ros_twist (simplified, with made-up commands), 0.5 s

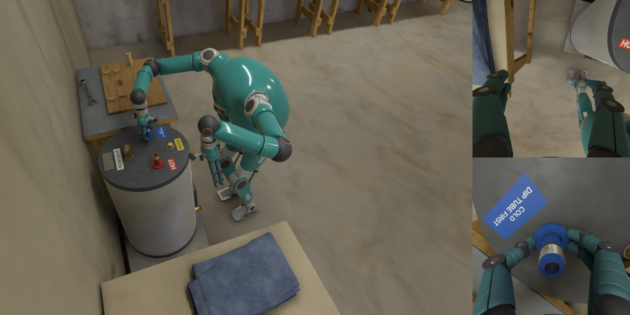R 522 -111 819, -3 5 -100, 69 72 2, 47, tips 0 -33 145, 12 31 146, -12 32 147. L 422 428 1027, -1 -1 -100, 1 -100 1, 126, tips 0 75 145, 12 -74 147, -12 -74 147. Base. Camera 780 1202 2001, -36 -58 -73, -87 50 3

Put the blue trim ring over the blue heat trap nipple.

right_twist: {linear: {x: 0.000, y: 0.000, z: 0.000}, angular: {x: 0.00, y: 0.00, z: 0.00}}
right_gripper: {position: 0.063}
right_thumb: {thumb_x: 0.000, thumb_y: -0.019, thumb_z: 0.001}
right_index: {index_x: 0.000, index_y: 0.020, index_z: 0.001}
right_middle: {middle_x: 0.000, middle_y: 0.018, middle_z: 0.001}
left_twist: {linear: {x: 0.000, y: 0.000, z: 0.000}, angular: {x: 0.00, y: 0.00, z: 0.00}}
left_gripper: {position: 0.126}
left_thumb: {thumb_x: 0.000, thumb_y: 0.000, thumb_z: 0.000}
left_index: {index_x: 0.000, index_y: 0.000, index_z: 0.000}
left_middle: {middle_x: 0.000, middle_y: 0.000, middle_z: 0.000}
cmd_vel: {linear: {x: 0.000, y: 0.000}, angular: {z: 0.000}}
